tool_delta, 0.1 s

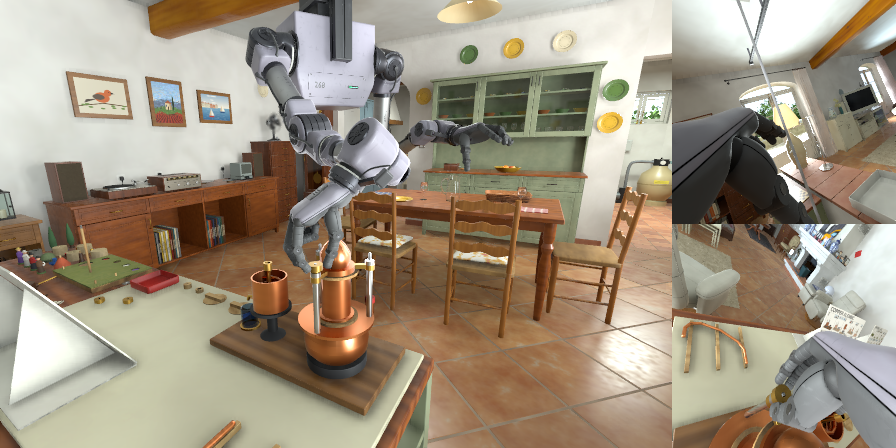R -38 202 528, 0 100 0, -96 0 -29, 23, tips 13 27 125, 22 64 125, 5 65 126, -11 40 61, -27 38 55. L 406 41 922, 9 71 -70, -47 65 59, 96, tips 15 12 123, 26 -105 124, 5 -106 125, -16 -106 122, -40 -102 103. Base. Camera 467, 0 25 97, 100 1 0

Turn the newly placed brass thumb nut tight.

R497499501500500445502t500498500i500502500m500499499r500500500l500500501 L500501499500500500500 B500500500
